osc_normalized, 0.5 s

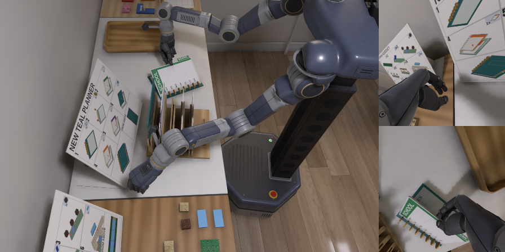R 560 -165 75, -45 70 -56, 36 -43 -83, 0, tips 15 40 124, 23 54 125, 7 53 124, -10 43 55, -22 42 51. L 567 468 96, 5 3 -100, -80 -60 -6, 8, tips 15 -36 125, 23 -58 126, 6 -58 125, -10 -40 66, -22 -39 59. Base. Camera 393 879 1075, 3 -57 -82, -99 -11 4

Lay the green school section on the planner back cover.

[0.038, -0.054, -0.232, -0.191, -0.120, -0.005, 1.00, -0.008, -0.004, 0.000, 0.000, 0.000, 0.000, 0.000, 0.000, 0.000, 0.000, 0.000, 0.000, 0.000, 0.000, 0.000, 0.000, 0.000, 0.000, 0.000, 0.000, 0.000, 0.84, 0.000, 0.000, 0.000, 0.000, 0.000, 0.000, 0.000, 0.000, 0.000, 0.000, 0.000, 0.000, 0.000, 0.000, 0.000, 0.000, 0.000, 0.000]
